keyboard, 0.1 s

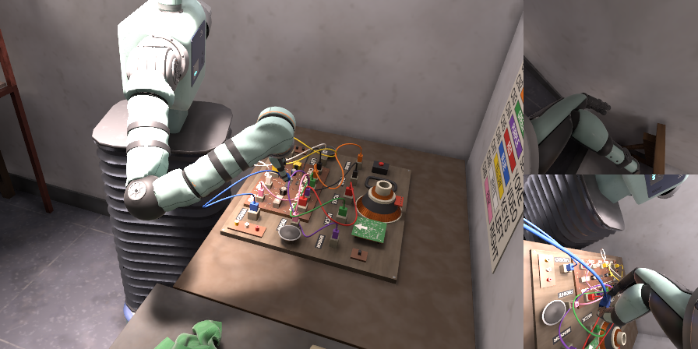R 76 582 856, 33 94 4, -15 1 99, 8, tips 13 25 104, 13 54 106, 6 38 53. L -162 903 1487, 94 -35 -6, -31 -74 -59, 81, tips 13 10 103, 18 -89 104, 3 -90 105. Base. Camera 1613, 2 56 82, 100 -4 0

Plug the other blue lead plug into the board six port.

R> a4 w23 k1 q4 j3 x8
